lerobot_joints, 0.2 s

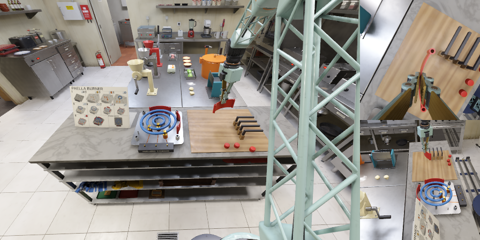R joints 8 38 92 -1 50 62, 851 -117 199, 1 -2 -100, -93 -36 0, 3. Torso joints 169. Camera 64 208 726, 74 -2 -67, -3 -100 0
{"j1.pos": 7.7, "j2.pos": 37.8, "j3.pos": 91.9, "j4.pos": -1.4, "j5.pos": 49.6, "j6.pos": 62.4, "grip.pos": 2, "t1.pos": 169.0}

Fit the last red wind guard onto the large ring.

{"j1.pos": 4.1, "j2.pos": 37.1, "j3.pos": 93.3, "j4.pos": -0.1, "j5.pos": 49.5, "j6.pos": 58.8, "grip.pos": 0, "t1.pos": 169.0}
